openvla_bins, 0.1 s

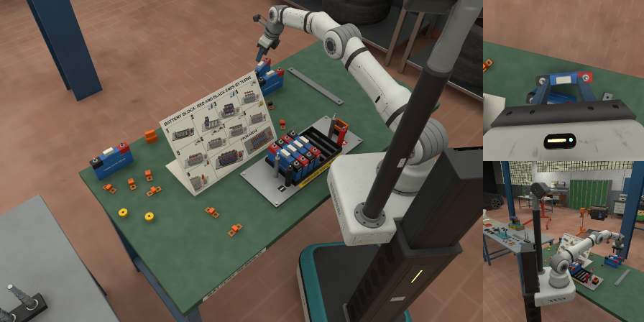R 91 -469 1666, -27 49 83, 52 -65 55, 52. Base. Camera 1117, -1 -65 -76

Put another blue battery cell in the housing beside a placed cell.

128 132 132 128 128 128 120 128 128 128
